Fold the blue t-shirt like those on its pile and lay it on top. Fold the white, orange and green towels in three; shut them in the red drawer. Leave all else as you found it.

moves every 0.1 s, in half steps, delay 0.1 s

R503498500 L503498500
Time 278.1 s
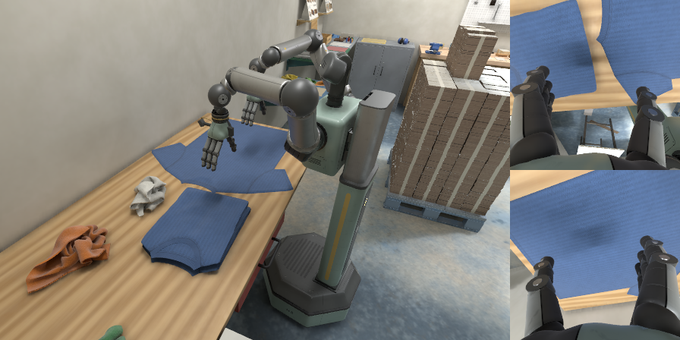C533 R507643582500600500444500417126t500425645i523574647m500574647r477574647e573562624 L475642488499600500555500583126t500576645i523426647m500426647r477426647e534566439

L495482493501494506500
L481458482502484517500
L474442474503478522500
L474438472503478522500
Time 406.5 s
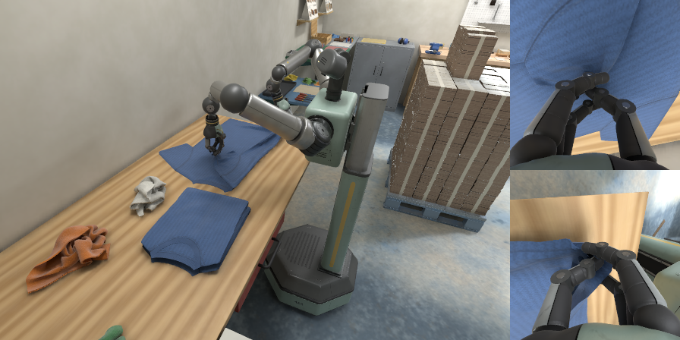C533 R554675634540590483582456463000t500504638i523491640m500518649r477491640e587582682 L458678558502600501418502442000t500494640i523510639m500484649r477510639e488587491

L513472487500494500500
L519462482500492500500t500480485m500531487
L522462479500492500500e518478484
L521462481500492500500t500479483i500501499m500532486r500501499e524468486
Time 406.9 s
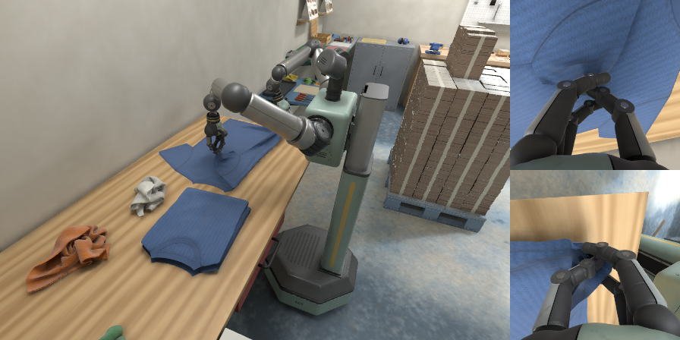C533 R554675634540590483582456463000t500504638i523491640m500518649r477491640e587582682 L461673556502600501420502440000t500494642i523512639m500484650r477512639e490585488

L518462481500492500500e524470486
L519462482500492500500
L521462481498492499500e521480486
L514472486498494499500e518482494
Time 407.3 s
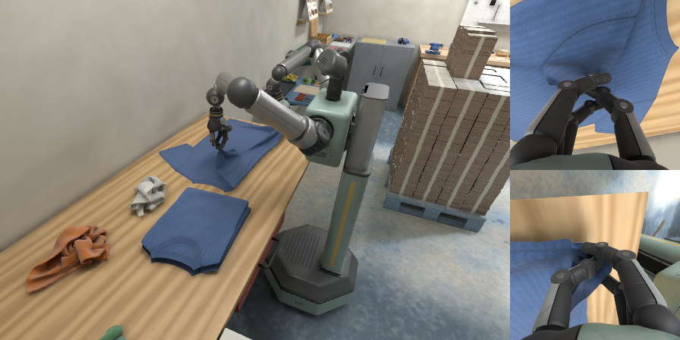C533 R554675634540590483582456463000t500504638i523491640m500518649r477491640e587582682 L465665552502600502424502435000t500494642i523513639m500483651r477513639e495579484

Le508490499
L502498497t500480483
hold
hold
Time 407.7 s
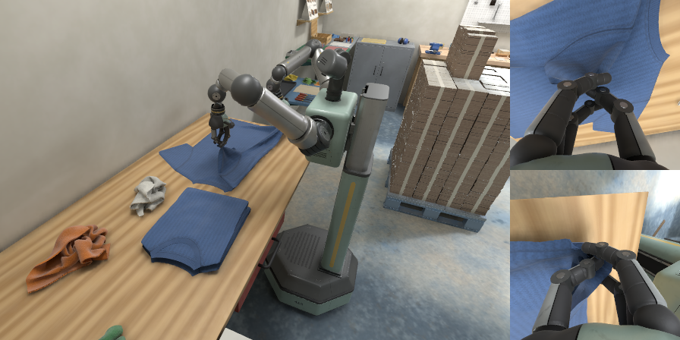C533 R554675634540590483582456463000t500504638i523491640m500518649r477491640e587583682 L467662550502600501426502433000t500494642i523513638m500483651r477513639e498577482

L503498500t500481485
Lt500482486
hold
Lt500514505i500483508m500513496r500483508
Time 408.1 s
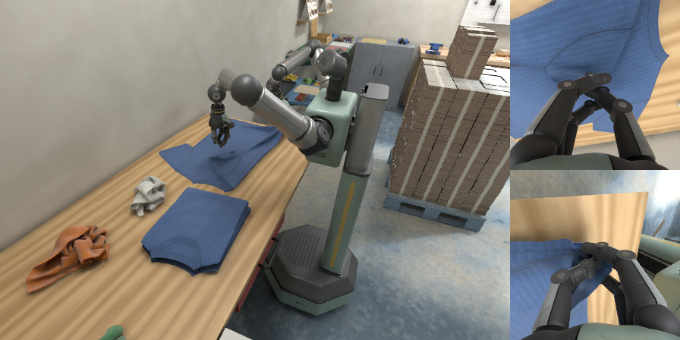C533 R554675634540590483582456463000t500504638i523491640m500518649r477491640e587583682 L467662550502600501426502433000t500492640i523513638m500483651r477513639e498577483

hold
hold
hold
hold
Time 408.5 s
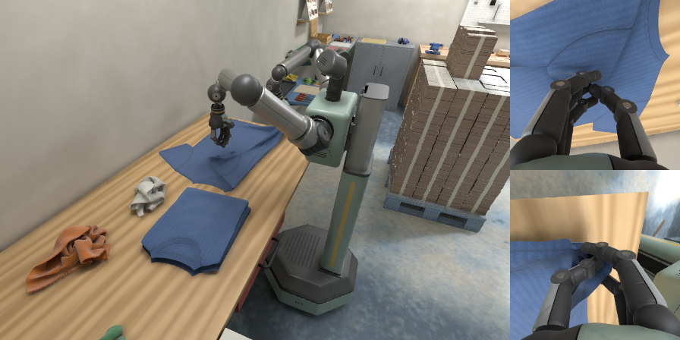C533 R554675634540590483582456463000t500504638i523491640m500518649r477491640e587583682 L466662550502600501426502433000t500501643i523498646m500489650r477498646e498577483

hold
hold
Lt500498499
Lt500498499m500505498
Lr500501500
hold
Li500501500
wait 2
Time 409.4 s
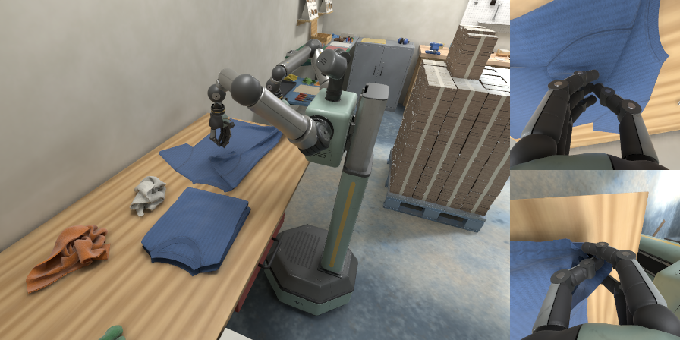C533 R554675634540590483582456463000t500504638i523491640m500518649r477491640e587583682 L466662550502600501426502433000t500506645i523497646m500492649r477497646e498577483

hold
Lr500499500
Li500499500
hold
hold
hold
hold
Lr500501500
Li500501500m500504498
Lt500499499
hold
hold
hold
Lt500498499
hold
hold
Lm500505498
hold
hold
hold
hold
Lm500504498
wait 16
Lt500499499
hold
hold
Lt500498499
hold
L500502500
L498508503t500502500i500497500m500500499r500497500
L494512508t500504500i500496500r500496500
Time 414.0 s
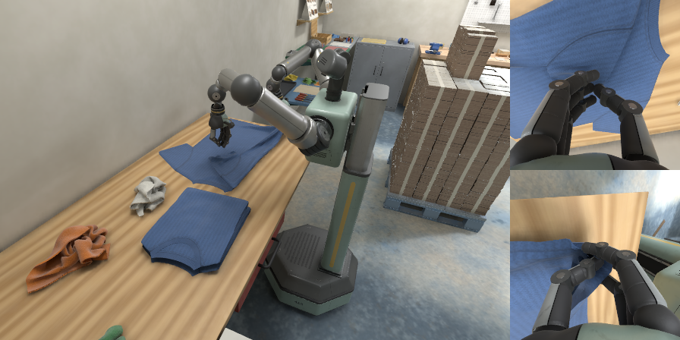C533 R554675634540590483582456463000t500504638i523491640m500518649r477491640e587583682 L466662550502600501426502433000t500506644i523497646m500492648r477497646e498577483

L494514511502502501500t500508500i500492500m500495499r500492500
L495516509t500504500i500496500m500499499r500496500
L495514506t500505501i500494501m500496500r500494501
L494514508
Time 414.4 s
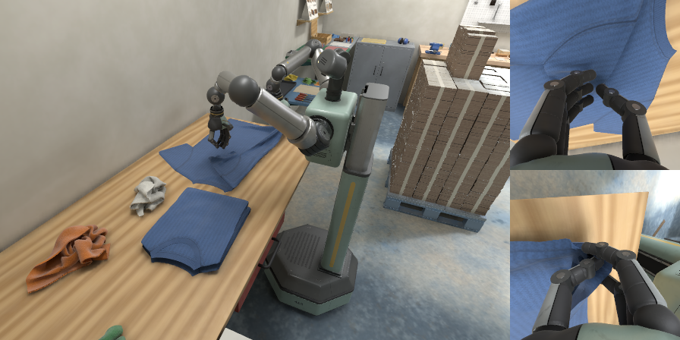C533 R554675634540590483582456463000t500504638i523491640m500518649r477491640e587583682 L465665552502600501425502434004t500511644i523491646m500490647r477491646e496579485

L494514508500502500500t500506501i500494500m500494500r500494500
L494514508t500503500i500497500m500498500r500497500
L495516509t500505500i500495500m500496500r500495500
L497516507t500502500i500498500m500499500r500498500
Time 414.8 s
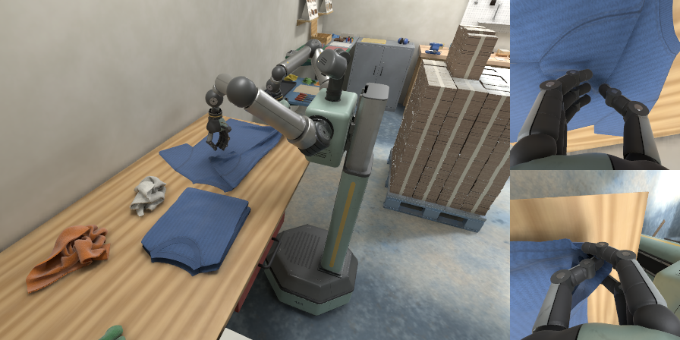C533 R554675634540590483582456463000t500504638i523491640m500518649r477491640e587583682 L463669554502600501425502434012t500516645i523487647m500486647r477487647e494580487

L495514506500502500500t500504500i500495500m500496500r500495500
L493514505t500502500i500498500m500498500r500498500
L495514506t500505500i500495500m500495500r500495500
L494514508t500502500i500498500m500498500r500498500
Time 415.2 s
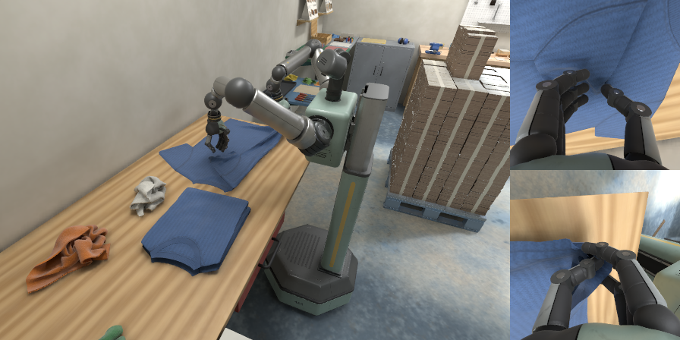C533 R554675634540590483582456463000t500504638i523491640m500518649r477491640e587583682 L461672556502600501424502435018t500519645i523483647m500483647r477483647e492582489

L494514508t500505500i500496500m500495500r500496500
L497516507t500507500i500493500m500493500r500493500
L497516507t500510500i500490500m500490500r500490500
L494514508502502501500t500511500i500489500m500489500r500489500
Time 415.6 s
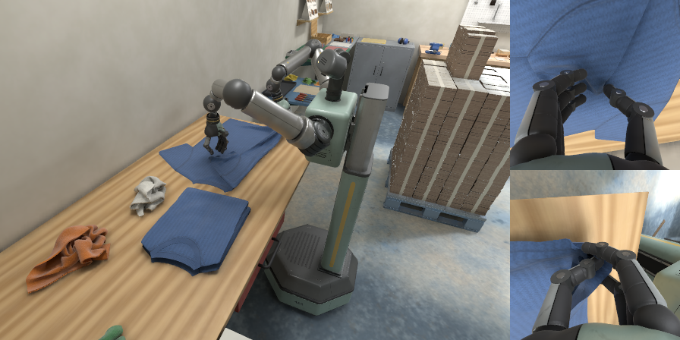C533 R554675634540590483582456463000t500504638i523491640m500518649r477491640e587583682 L460676557502600501424502435028t500523645i523478647m500478647r477478647e490584492

L492514507t500512500i500488500m500489500r500488500
L494514508t500513500i500488500m500488500r500488500e495502519
L495514506
L496516505
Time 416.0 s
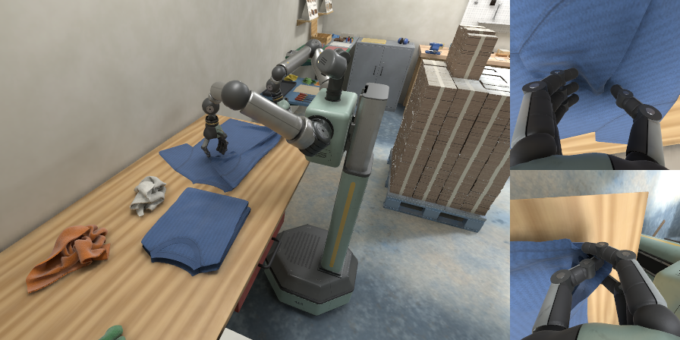C533 R554675634540590483582456463000t500504638i523491640m500518649r477491640e587582682 L458680559502600502424503436053t500536645i523465647m500465647r477465647e489585494

L496518505
R501498498 L498518503
L500518500
L501518498
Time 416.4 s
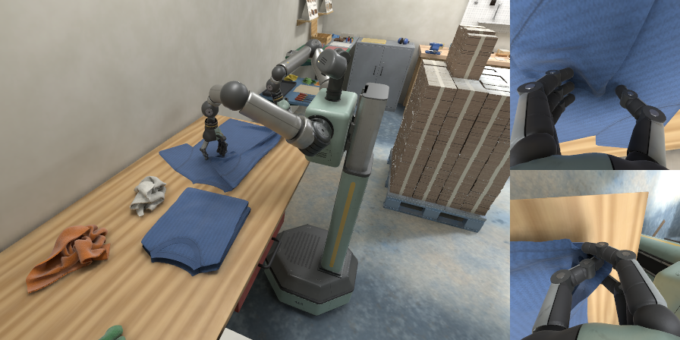C533 R554675634540590483582456463000t500504638i523491640m500518649r477491640e587582682 L457684561502600502424503436064t500541645i523460647m500460647r477460647e488587496

L503518500
L503514500e490518503
L501506498e493514502
Le498506503
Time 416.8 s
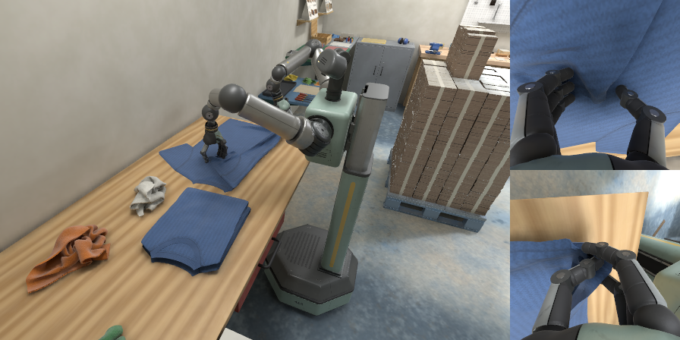C533 R554675634540590483582456463000t500504638i523491640m500518649r477491640e587582682 L457688561502600502424502436064t500542645i523460647m500460647r477460647e486590496

hold
Lm500500499
hold
hold
L501500498
hold
L501500498
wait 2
Lt500498500i500502500m500502501r500502500
L503500500t500496500
L504500501t500491499i500504499m500505500r500504499
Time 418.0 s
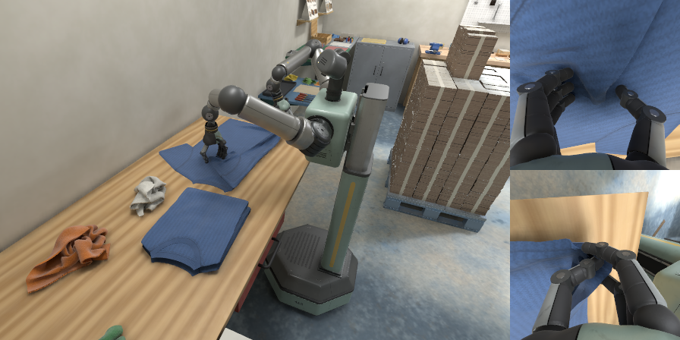C533 R554675634540590483582456463000t500504638i523491640m500518649r477491640e587583682 L457688561502600502424503436064t500541645i523460647m500460646r477460647e486590496

L504500501t500488498i500507499m500507499r500506499
Lt500488498i500507499m500507499r500507499
L504500501t500490499i500507500m500507500r500507500
Lt500492499i500507500m500507500r500507500
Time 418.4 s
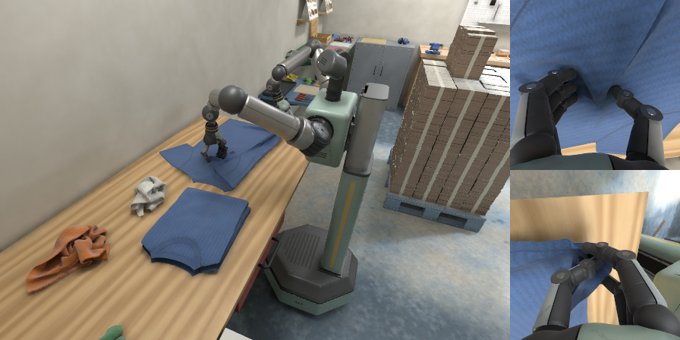C533 R554675634540590483582456463000t500504638i523491640m500518649r477491640e587583682 L457688561502600502424503435049t500532644i523465646m500465646r477466646e486590496

L503498500501500498500t500493499i500507500m500507500r500506500
L503500500t500493499i500507500m500507500r500506500
L504500501t500494499i500507499m500507499r500506499
Lt500494499i500506499m500507499r500505499
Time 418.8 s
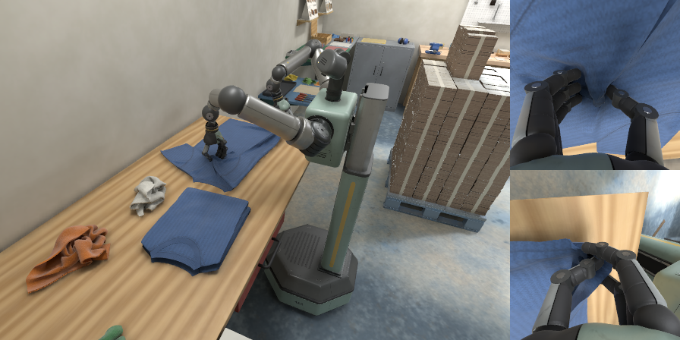C533 R554675634540590483582456463000t500504638i523491640m500518649r477491640e587583682 L458688561503600502424504435034t500524643i523472646m500472646r477473646e486591496

Lt500494499i500506499m500506499r500505499
L504500501i500505500m500505500r500504500
Lt500496499i500504500m500504500r500504500
L504498501t500496500i500504500m500504500r500504500
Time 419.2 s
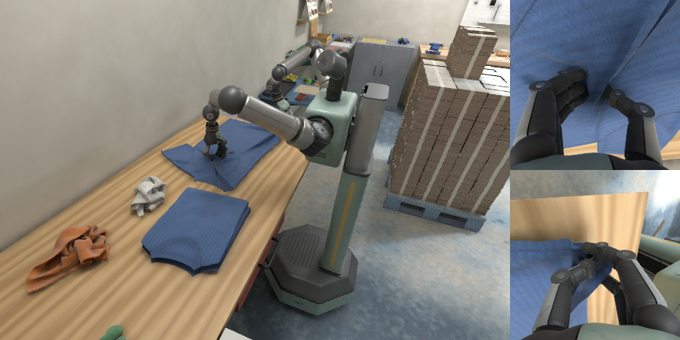C533 R554675634540590483582456463000t500504638i523491640m500518649r477491640e587583682 L458688562503600502424504435023t500518642i523478645m500478645r477479645e486591496

Lt500496500m500504500
L503500500501500498500t500496500i500503500m500504500r500503500
L504500501t500496500i500503500m500504500r500503500
Lt500496499i500504500m500504499r500504500
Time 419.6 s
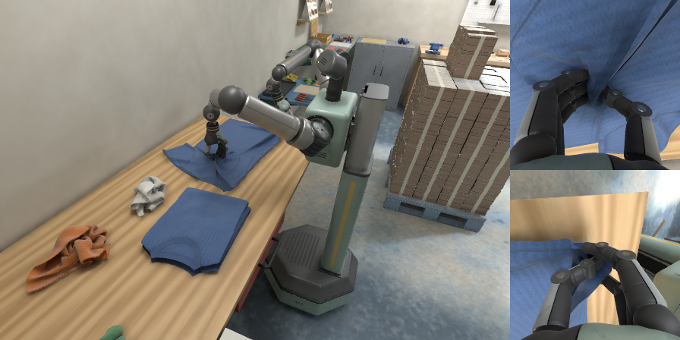C533 R554675634540590483582456463000t500504638i523491640m500518649r477491640e587583682 L459688562503600502424504435016t500515642i523482645m500481646r477482645e486591496

L503498500t500496499m500504499
L503498500t500496499i500504500m500504499r500503500
L504500501m500504500r500503500
L504500501t500497500i500503500
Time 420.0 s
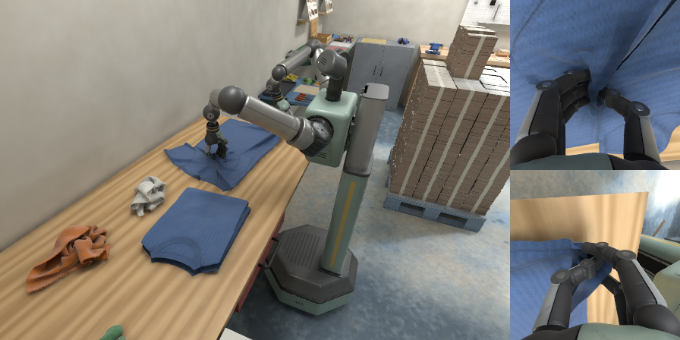C533 R554675634540590483582456463000t500504638i523491640m500518649r477491640e587583682 L459688562504600503424505435009t500511642i523485645m500485645r477486645e486591496

Lt500497500m500503500r500503500
L503498500i500503499m500503499
L503498500501500498500t500496499i500503499m500504499r500503499
Li500503499
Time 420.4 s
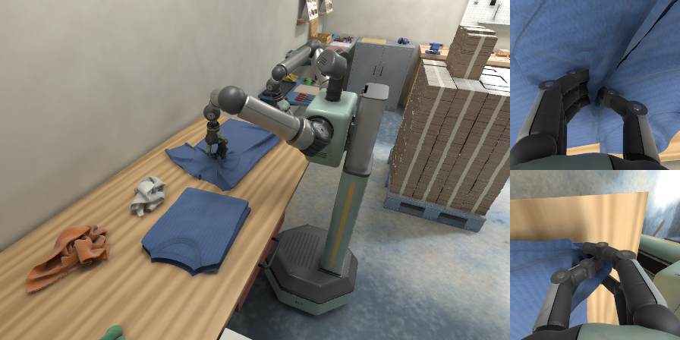C533 R554675634540590483582456463000t500504638i523491640m500518649r477491640e587583682 L459688563504600503424505436004t500509642i523488645m500487645r477489645e486591496

hold
Li500502500
Lt500497499i500502500m500504499
Lr500502500
Lt500496499
hold
Li500502500
Lm500505499
Lt500496498i500503499r500502500
Lt500495498
L502492497
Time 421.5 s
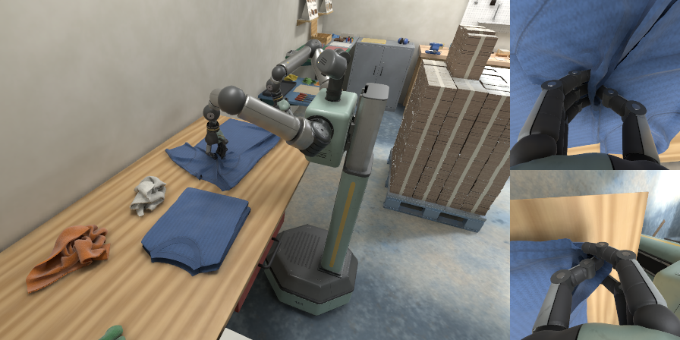C533 R554675634540590483582456463000t500504638i523491640m500518649r477491640e587583682 L459688563504600503424505436003t500508642i523491645m500488646r477492645e486591496

L504482495
L503478493
L503478493m500506498
L505478494
